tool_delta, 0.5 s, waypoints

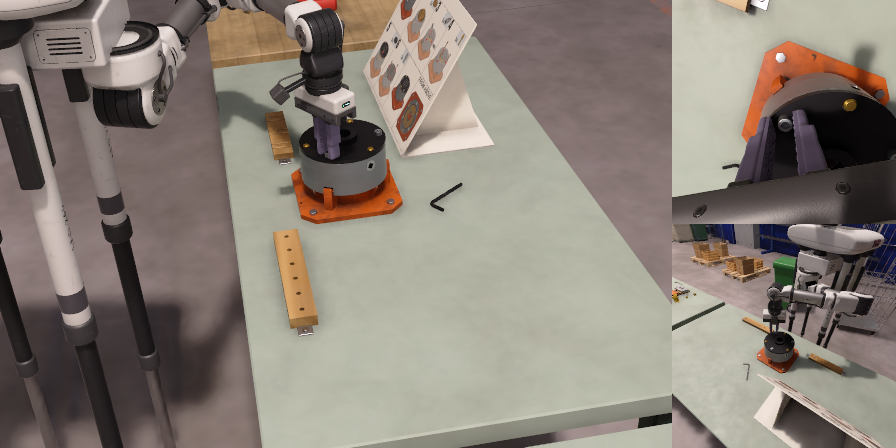R -67 846 1535, 0 100 0, -67 0 75, 19. Base. Camera 976, -3 55 84, 100 6 0

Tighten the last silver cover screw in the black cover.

R500500499500501367500 B500500500
